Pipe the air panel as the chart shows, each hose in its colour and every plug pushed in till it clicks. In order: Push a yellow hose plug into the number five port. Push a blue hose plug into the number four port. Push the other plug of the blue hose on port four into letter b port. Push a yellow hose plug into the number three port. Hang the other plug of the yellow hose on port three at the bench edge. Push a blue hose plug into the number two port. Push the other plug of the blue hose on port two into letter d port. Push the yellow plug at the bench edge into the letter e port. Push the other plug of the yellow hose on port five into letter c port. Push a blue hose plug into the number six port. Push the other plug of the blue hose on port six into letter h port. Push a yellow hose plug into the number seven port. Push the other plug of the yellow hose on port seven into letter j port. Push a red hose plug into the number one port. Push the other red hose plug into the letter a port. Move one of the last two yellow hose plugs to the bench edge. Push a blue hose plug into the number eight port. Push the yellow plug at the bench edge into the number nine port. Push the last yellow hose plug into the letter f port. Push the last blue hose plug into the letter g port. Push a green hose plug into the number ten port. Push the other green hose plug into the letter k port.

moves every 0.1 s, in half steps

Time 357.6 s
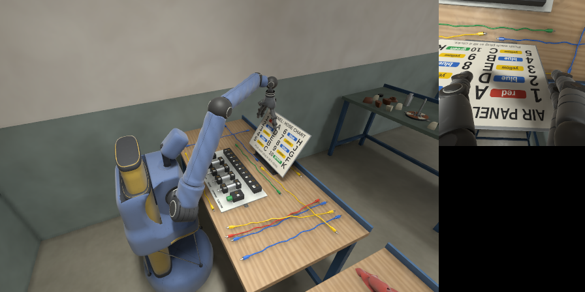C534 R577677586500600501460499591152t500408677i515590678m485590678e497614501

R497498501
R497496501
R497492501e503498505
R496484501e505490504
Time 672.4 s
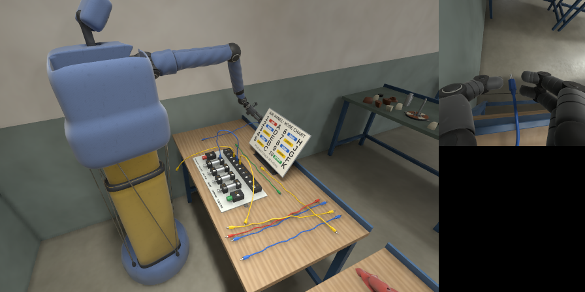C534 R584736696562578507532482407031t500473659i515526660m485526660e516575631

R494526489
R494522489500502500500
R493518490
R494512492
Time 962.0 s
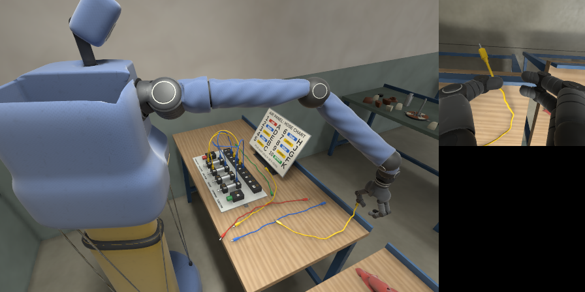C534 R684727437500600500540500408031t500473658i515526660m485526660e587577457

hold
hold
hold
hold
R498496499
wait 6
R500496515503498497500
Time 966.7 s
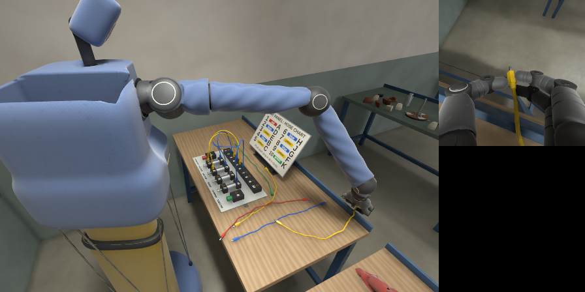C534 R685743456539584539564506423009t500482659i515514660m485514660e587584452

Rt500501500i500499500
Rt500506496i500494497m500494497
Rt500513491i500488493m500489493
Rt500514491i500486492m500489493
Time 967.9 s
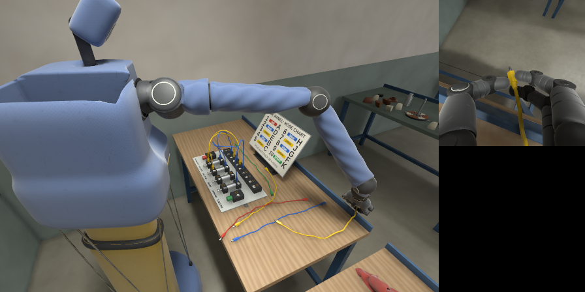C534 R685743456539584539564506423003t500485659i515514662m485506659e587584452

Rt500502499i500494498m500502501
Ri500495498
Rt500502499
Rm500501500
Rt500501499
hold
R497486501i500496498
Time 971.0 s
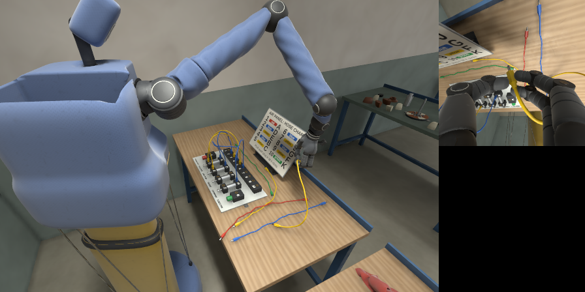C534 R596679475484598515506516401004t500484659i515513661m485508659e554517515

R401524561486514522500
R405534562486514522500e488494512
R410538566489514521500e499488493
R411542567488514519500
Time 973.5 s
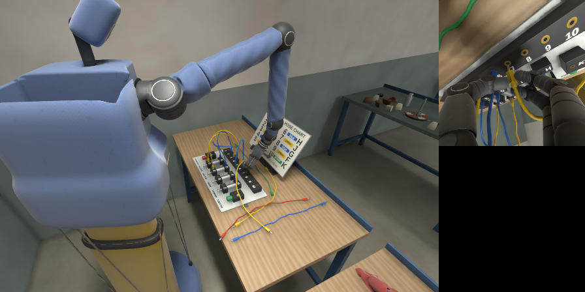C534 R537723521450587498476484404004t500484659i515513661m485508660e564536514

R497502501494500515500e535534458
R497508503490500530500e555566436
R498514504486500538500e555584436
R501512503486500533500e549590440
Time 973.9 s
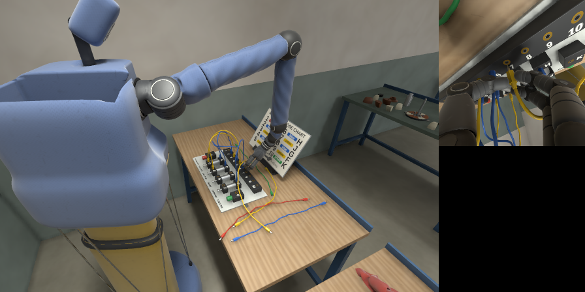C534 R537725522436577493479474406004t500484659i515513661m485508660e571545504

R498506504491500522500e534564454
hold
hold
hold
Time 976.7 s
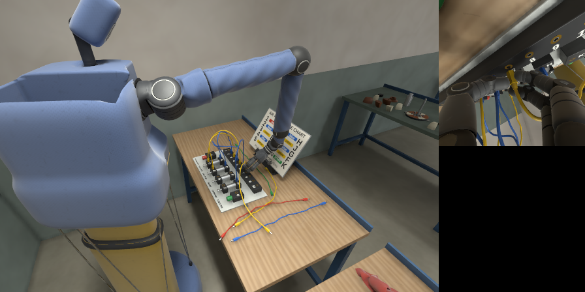C534 R536729522428569490483469407001t500485658i515513661m485504658e578556494

R497508497
R497510497t500511494
hold
hold
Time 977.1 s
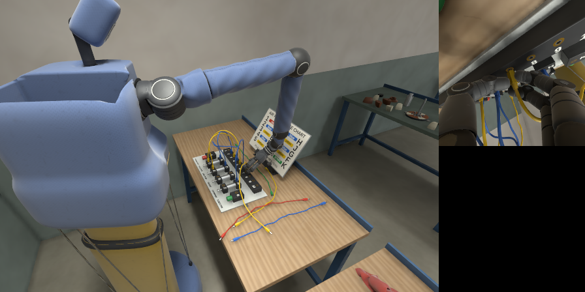C534 R536730522428569490483469407000t500486658i515513661m485503657e578558494

hold
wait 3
R497498497t500509495i500489495m500499499
R498498499t500503497i500495497m500505501
Rt500497500i500502499m500513503
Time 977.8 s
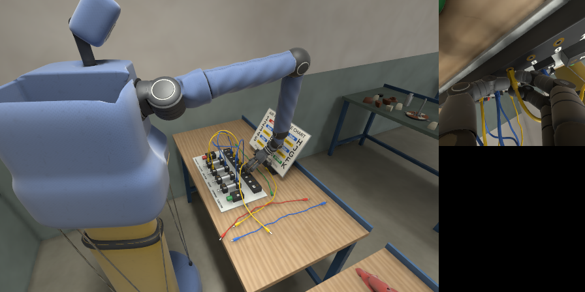C534 R536730522428569490483469407001t500486658i515514661m485504658e578558494

R498496499501500498500t500494500i500505499m500514502
R494488498497498486500t500494501i500505500m500513502
R491480496494496474500i500504500m500506501
R491476496492494466500i500501500m500502500
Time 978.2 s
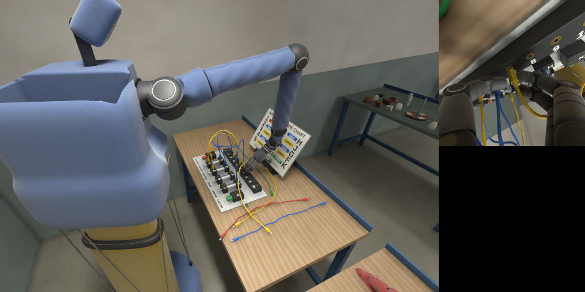C534 R536729522435575488481468407017t500480659i515519660m485519660e575552499

R492478494492494466500
R495484496497496477500
Rt500501500
hold
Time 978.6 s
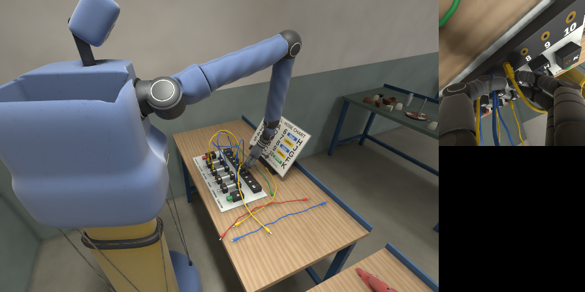C534 R535727522448584484478469407017t500480659i515519660m485519660e570543505

R500498496
hold
hold
Rt500505500i500495500m500495500
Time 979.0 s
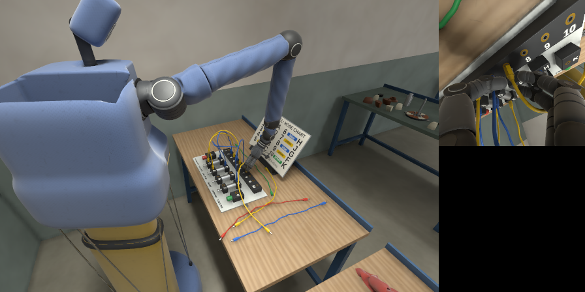C534 R536727522448584484478469407016t500480659i515519660m485519660e570543506

hold
Ri500495500m500495500
R499498497t500499500i500495500m500495500
Ri500495500m500495500
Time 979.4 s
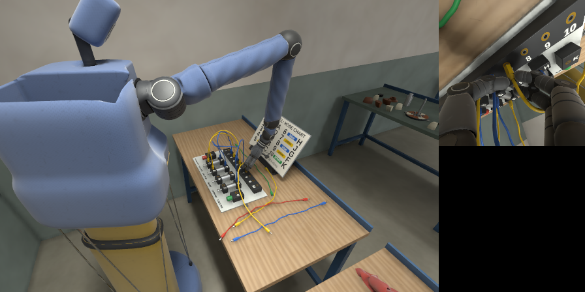C534 R536727522448584484478469407007t500484659i515513660m485513660e570543506

Ri500495500m500495500
Ri500500499m500495500
Ri500501499m500495500
Rm500495500
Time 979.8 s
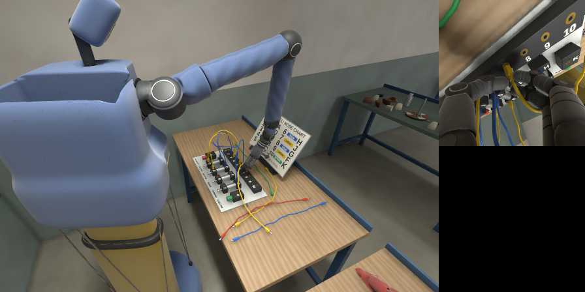C534 R536727522448584484478469407005t500482659i515512660m485507660e570543506

Rt500502500i500499500m500500499
Rt500510495i500492497m500495496
Rt500517490i500486493m500489493
Rt500522484i500480488m500485490
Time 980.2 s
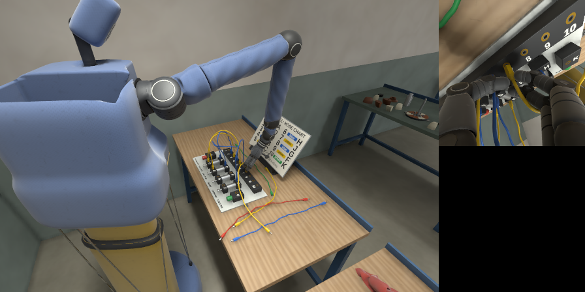C534 R536727522448584484478469407000t500485659i515513661m485501657e570543506

Rt500522485m500488493
Ri500479488m500490494
hold
Rt500517488m500489494
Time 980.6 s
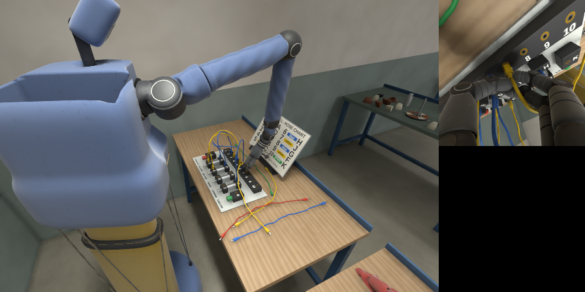C534 R535727521448584484478469408000t500490656i515510659m485498655e570543506

hold
Ri500481490
hold
R499500502t500518488
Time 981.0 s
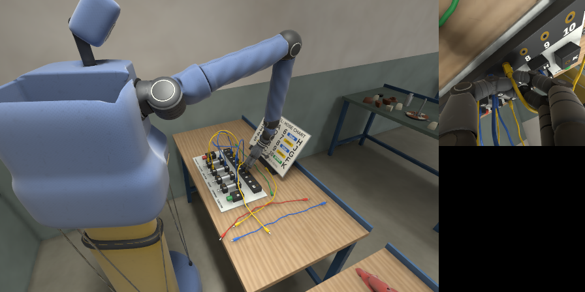C534 R535727522448584484478469408000t500490656i515509659m485498656e570543506

R502506505
R501512507
R500518504
R498524504
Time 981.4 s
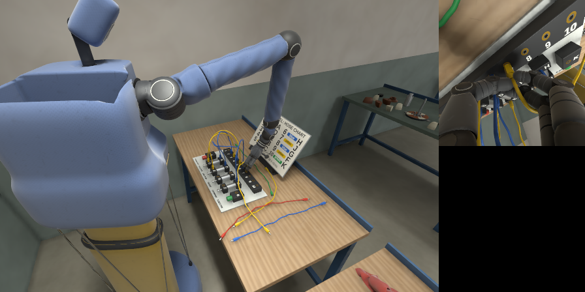C534 R535727522448584483478468408000t500492656i515511659m485498656e570544506

R499528502
R499528502e507536505
hold
hold
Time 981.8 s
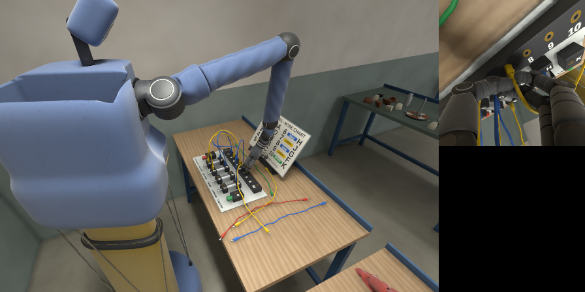C534 R535729522449584483478468408000t500493655i515512658m485499655e570545508

hold
hold
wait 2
R500506500
R498496499
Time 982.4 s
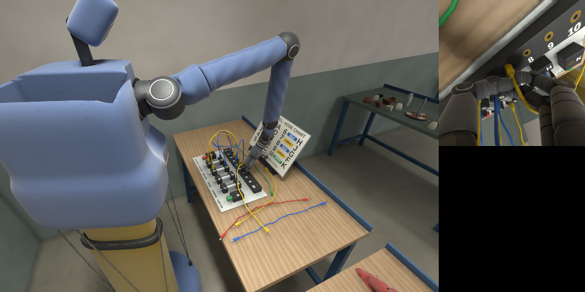C534 R535729522449584483477468408000t500492656i515512659m485499656e570545508

R498494499
R498492499
Ri500479489m500488493
Rt500517487i500479489
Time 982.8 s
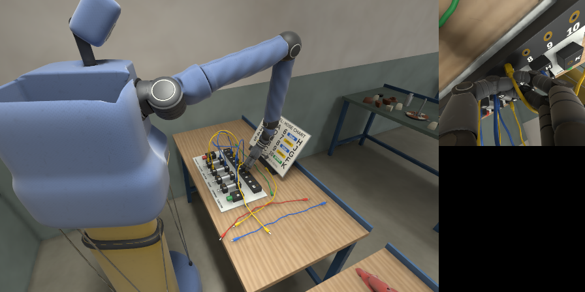C534 R535728522448584484478468408000t500492657i515511660m485498656e570544507

R497502501
R496508500t500518486i500479488
R497508501
Ri500479489
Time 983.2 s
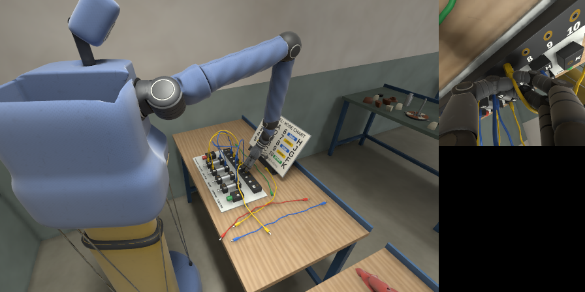C534 R535728522448584484478468408000t500492657i515510659m485498656e570545507

Rm500488493
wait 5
Rt500515489i500482491m500491494
Rt500502496i500495496m500505500
Rt500488502i500509500m500516502
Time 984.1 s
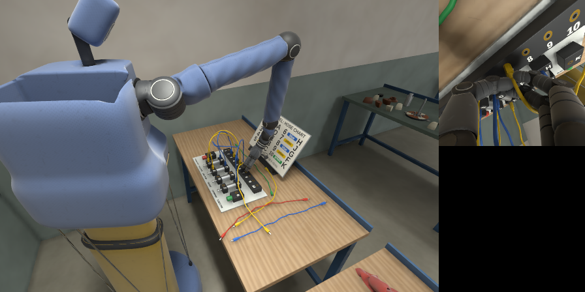C534 R535728522448584483478468408000t500492657i515511659m485499656e570545507

Rt500482504i500514501m500521503
Rt500480505i500515502m500521504
Rt500490501m500521503
Rt500496499i500503500m500517501
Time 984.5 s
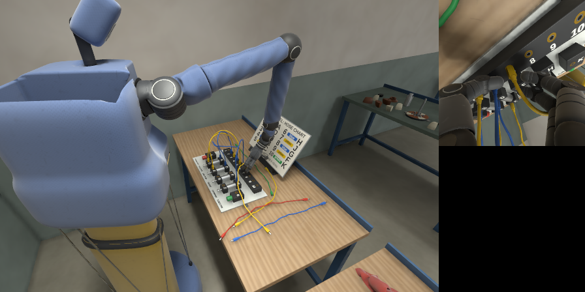C534 R535730523448584484478469408029t500473660i515526660m485523660e570546507

Ri500499500
Rm500505500
Rt500500499m500495500
Rm500492500
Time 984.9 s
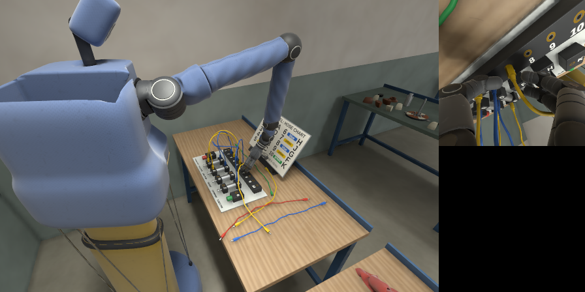C534 R535729522448584484478469408035t500472658i515525660m485533660e570546507

Rt500501500
Rm500496500
Rt500501500m500498500
R504492495t500501500
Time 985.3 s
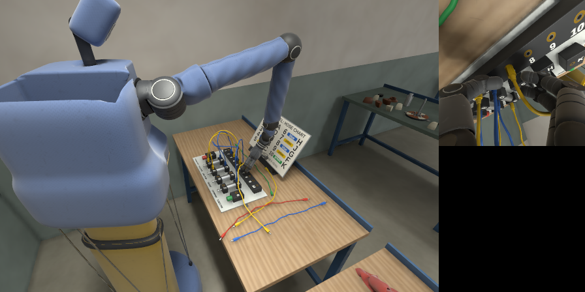C534 R535730522448584484478469408030t500473658i515525660m485526660e570546507

R512480492t500501500
R524462488
R532444485
R532426485501500498500e481434494
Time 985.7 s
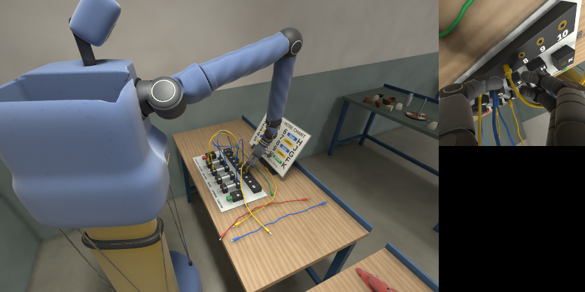C534 R540723521448584484478469407029t500473658i515525660m485525660e570539504

R527410487501500492500e471418497
R522398490504500484500e458396496
R512394492507500473500
R504394491510498465500
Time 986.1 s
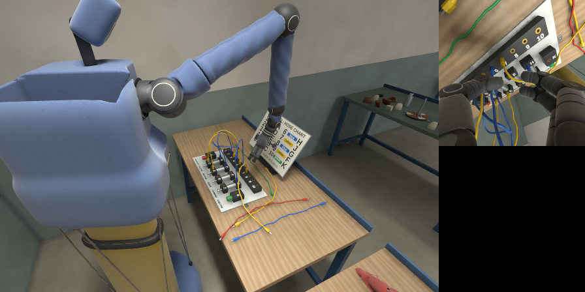C534 R545704519458590488474475407029t500473658i515525660m485525660e560515503

R499394493512498460500e419374497
R497396492512500460500e412380498
R495396496511500459500
R494402498508500464500e422404474
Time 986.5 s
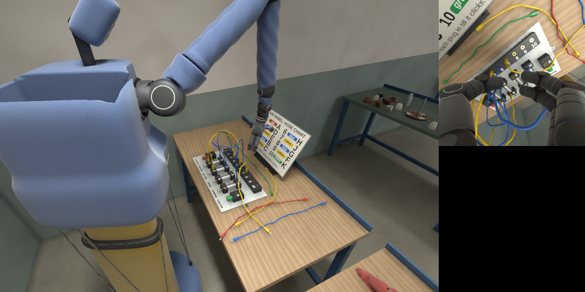C534 R546682518486599496470492405029t500473658i515525660m485525660e541488501

R492416499507500473500e459428437
R494432498505500483500e494456415
R497450497e514476419
R499468497e518492442
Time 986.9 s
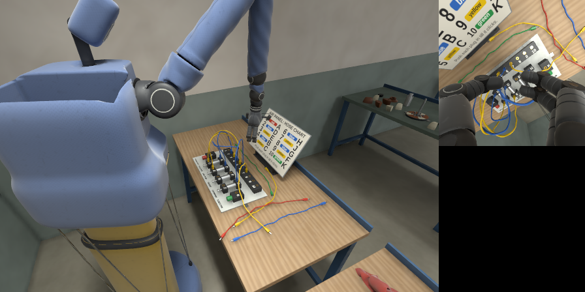C534 R545668518500600501469501405029t500473658i515525660m485525660e536476485

R497486501e513502475
R495494502e508506497
hold
hold
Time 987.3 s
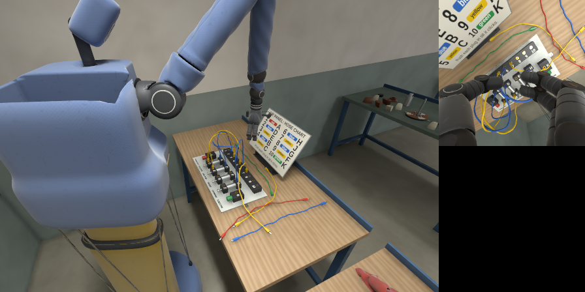C534 R545666519499600500469500405029t500473658i515525660m485525660e536475482

hold
hold
R499498493
hold
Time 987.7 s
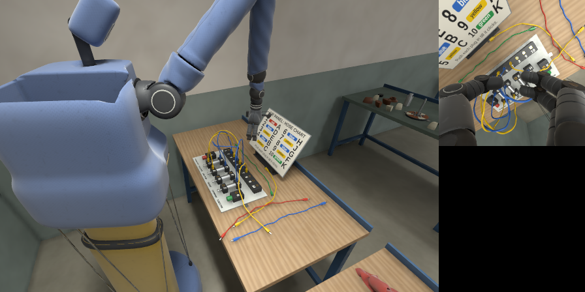C534 R545666518499600500469500405029t500473658i515525660m485525660e536475482

hold
hold
R500508480e532520474
R501522457501502498500e556536450
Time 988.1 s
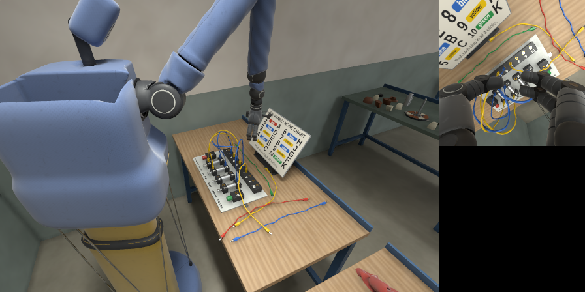C534 R545667517500600500469500405029t500473658i515525660m485525660e538476480

R500538433500508500500e561544452
R503550415500512500500e554546470
R504562398501518498500e556554476
R501572383501524498500e561562473
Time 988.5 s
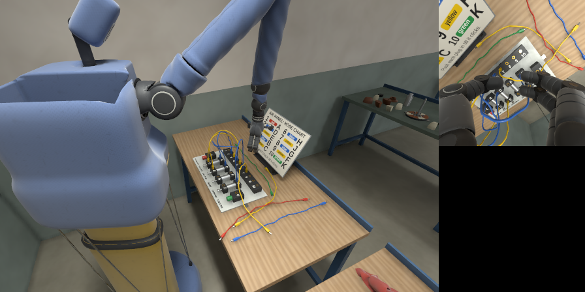C534 R546677501499600501461500408029t500473658i515525660m485525660e549484471

R500576376498528499500
R502576375498530499500
R502576375499530497500
R502578375501530498500
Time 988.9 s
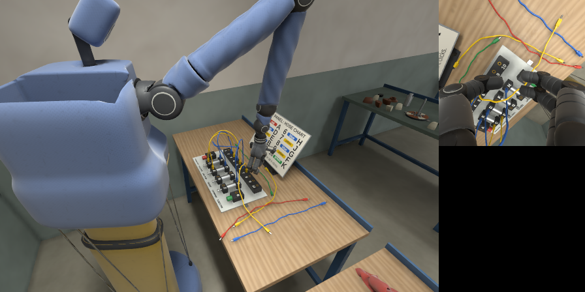C534 R547694475500600501443500418029t500473658i515525660m485525660e562499464

R502578375501530498500e558588476
R504578376498530499500
R504578376498528499500
R502578382498526499500
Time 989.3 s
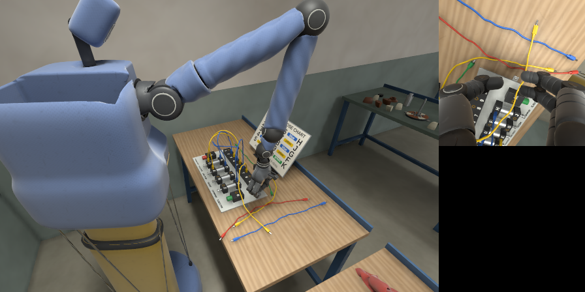C534 R549711450500600500427500432029t500473658i515525660m485525660e573518459

R501570394499520497500
R501558414501514498500
R500544437501508498500e525574502
R500532459e518556510
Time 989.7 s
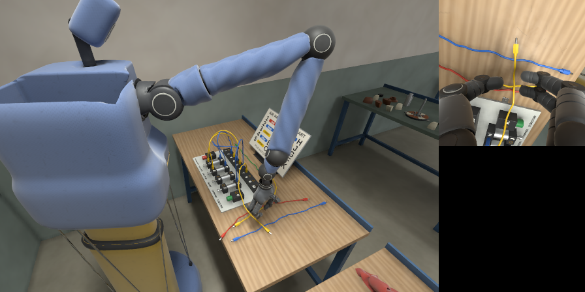C534 R549725432500600501419501441029t500473658i515525660m485525660e581535457

R498516480
hold
hold
hold
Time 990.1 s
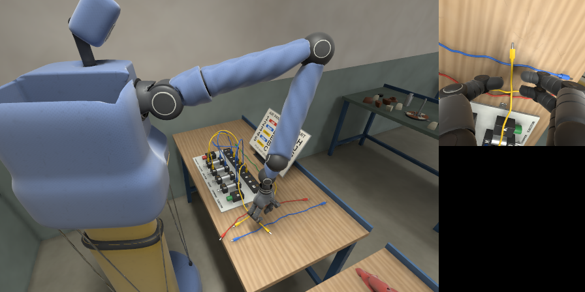C534 R549727429501600500419501441029t500473658i515525660m485525660e582539457

hold
hold
R498500504
hold
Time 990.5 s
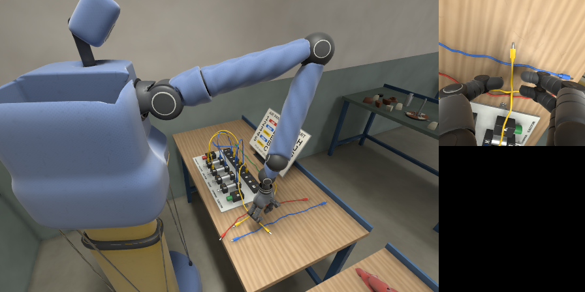C534 R549727430501600500419501441029t500473658i515525660m485525660e582539457

hold
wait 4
R505510489
R513524479
R517540470
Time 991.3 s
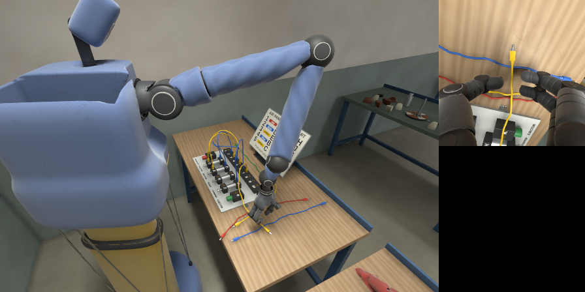C534 R551730428500600500419501441029t500474658i515525660m485525660e583542457

R520550467499498502500
R516560472
R510562480500498500500
R503550488
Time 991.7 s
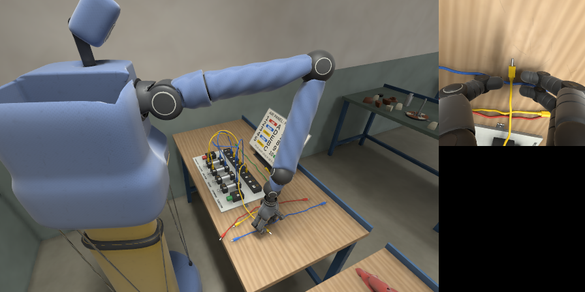C534 R554742422499600500420499440029t500473658i515525660m485525660e585555455

R500532496
R498518499
R498510499
R498506499
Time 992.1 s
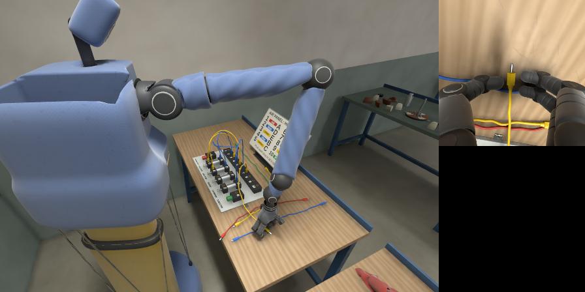C534 R555747422499600500420500440029t500473658i515525660m485525659e586560455

hold
hold
Rt500504500i500495500m500496501
hold
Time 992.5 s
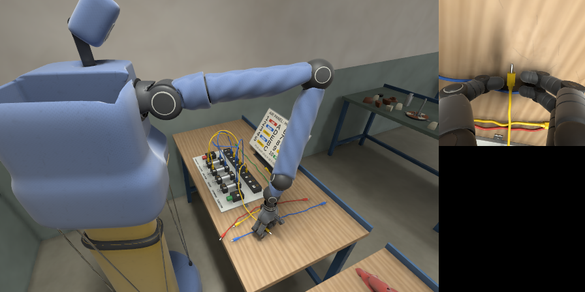C534 R555747422499600500420500440027t500474658i515524660m485524659e586560454

Rm500500501
Rt500503501i500496501m500502501
Ri500496501
R497502501t500503501i500496501
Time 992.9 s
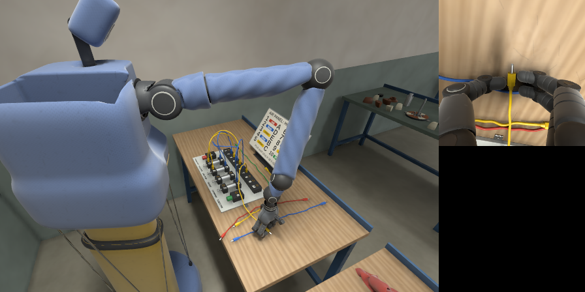C534 R555747422500600500420500440020t500478658i515518660m485524659e586560454

Rt500503500i500495500
Rt500503500i500495500
Rt500503500i500495500
Rt500498500i500501500
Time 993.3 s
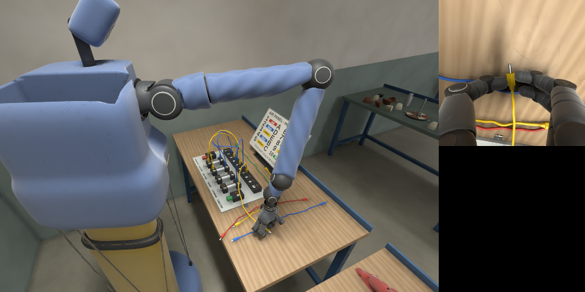C534 R555747422500600500420500440015t500481658i515513660m485524659e586560455

Rt500501499i500498499m500497500
Rt500505498i500495498m500495499
Rt500508496i500493497m500493498
Rm500493498
